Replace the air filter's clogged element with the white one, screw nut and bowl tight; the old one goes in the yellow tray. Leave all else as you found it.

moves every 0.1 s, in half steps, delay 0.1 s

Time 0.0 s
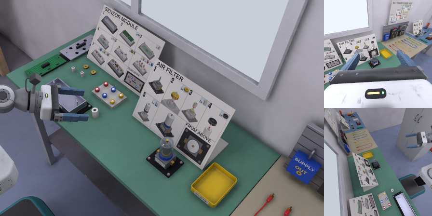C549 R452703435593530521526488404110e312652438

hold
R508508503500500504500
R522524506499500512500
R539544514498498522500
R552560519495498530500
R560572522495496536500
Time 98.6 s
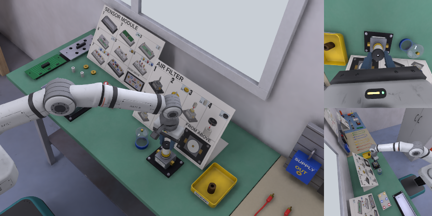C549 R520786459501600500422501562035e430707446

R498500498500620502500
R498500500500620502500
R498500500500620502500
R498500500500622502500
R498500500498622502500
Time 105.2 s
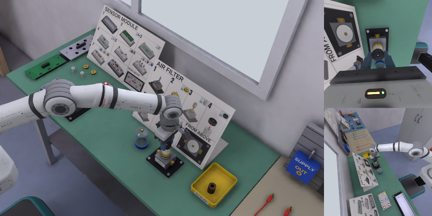C549 R520786459500600500427500431035e430707445

R498500498498622502500
R498500498498622502500
R498500498498622502500
R498500498498620502500
R498500498498620504500
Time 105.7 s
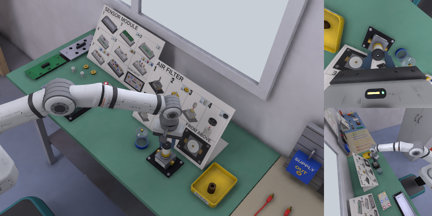C549 R520786459501600500404501528035e430706445

R498500498498620504500
R498500498500622502500
R498500498500622502500
R498500500500622502500
R498500500500620502500
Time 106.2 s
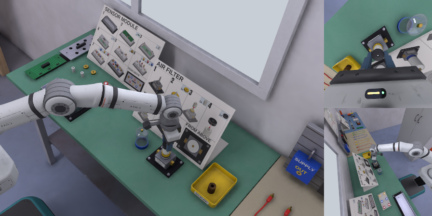C549 R520786459501600500476500597035e430707446

R498500500500620500500
R498500500498620502500
R498500500498622502500
R498500500498622502500
R498500500498620502500
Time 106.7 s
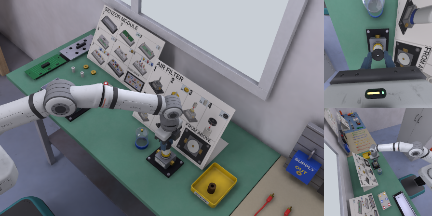C549 R520786459500600500572500570035e430707445

R498500500498620502500
R498500500498618502500
R498500500498602502500
R500500500500582502500
R500500500500564500500
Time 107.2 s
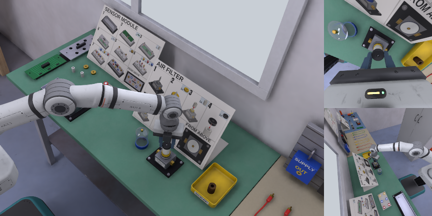C549 R520786459500600500598500479035e430707445

R500500500500548500500
R500500500500530500500
hold
hold
hold
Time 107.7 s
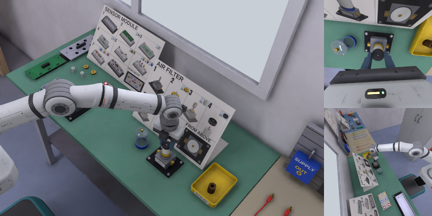C549 R520786459500600500585500447034e430707445

R500500500500502500540
R500500500500502500540
R500500500500502500540
hold
hold
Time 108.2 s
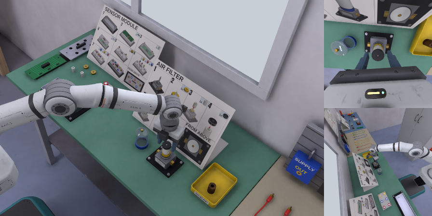C549 R520786459500600500584500446059e430707445

hold
hold
hold
R498488500500490500500
R498466502500474500500
R481454514500462500500
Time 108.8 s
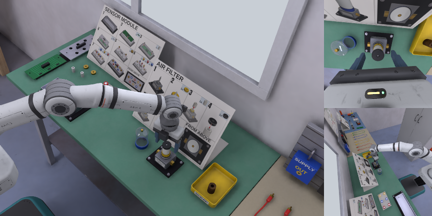C549 R520786459500600500585500447076e430707445

R454460538500458500500
R428476562500458500500
R415492574500458500500
R413506574500458500500
R417516571500458502500
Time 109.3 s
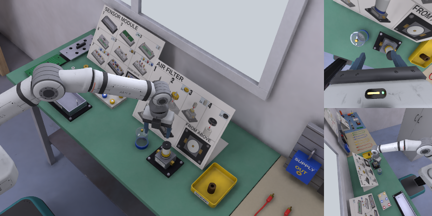C549 R508778470501600500598499480076e421692450

R437524554500458502500
R463536531500458502500
R487534511502468500500
R496522502502484500500
hold
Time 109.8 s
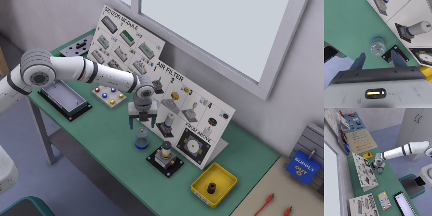C549 R494785481500600500599500514076e415685456

hold
hold
hold
R500498500
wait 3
R502520500500484500496
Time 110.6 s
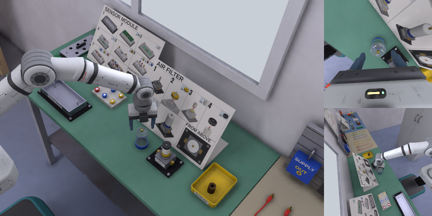C549 R494786481500600500599500516076e415686456

R502542500500466500500
R502564500500458500500
R500566500500458500500
R500562500500458500500
R502550500500460500500
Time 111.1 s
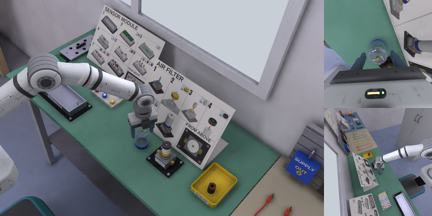C549 R495798481500600500590500543072e418690457

R502530500500474500500
hold
hold
hold
R498498500500500500460
